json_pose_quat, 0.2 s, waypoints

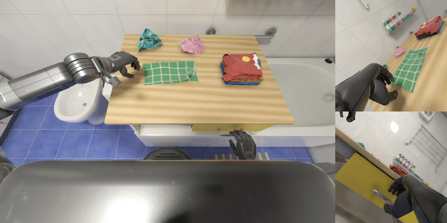R 218 -316 748, 71 1 -71, 71 1 71, 32, tips 15 23 124, 21 70 125, 4 71 126, -12 71 122, -28 73 109. L 478 152 923, 28 -20 -94, -77 53 -34, 24, tips 15 -27 125, 21 -66 126, 4 -66 125, -12 -67 121, -28 -69 109. Base. Head 0 62. Camera 75 1 1352, 43 0 -90, 0 -100 0
{"right": {"position": [0.218, -0.316, 0.748], "rotation": [0.270, 0.649, 0.657, 0.272], "gripper": 0.032, "thumb": [0.015, 0.023, 0.124], "index": [0.021, 0.070, 0.125], "middle": [0.004, 0.071, 0.126], "ring": [-0.012, 0.071, 0.122], "little": [-0.028, 0.073, 0.109]}, "left": {"position": [0.478, 0.152, 0.923], "rotation": [0.080, -0.458, 0.872, -0.154], "gripper": 0.024, "thumb": [0.015, -0.027, 0.125], "index": [0.021, -0.066, 0.126], "middle": [0.004, -0.066, 0.125], "ring": [-0.012, -0.067, 0.121], "little": [-0.028, -0.069, 0.109]}, "base": [0.000, 0.000, 0.000], "head": [-0.001, 1.083]}

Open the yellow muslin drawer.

{"right": {"position": [0.229, -0.315, 0.735], "rotation": [0.271, 0.650, 0.656, 0.272], "little": [-0.027, 0.073, 0.109]}, "left": {"index": [0.021, -0.067, 0.126]}}
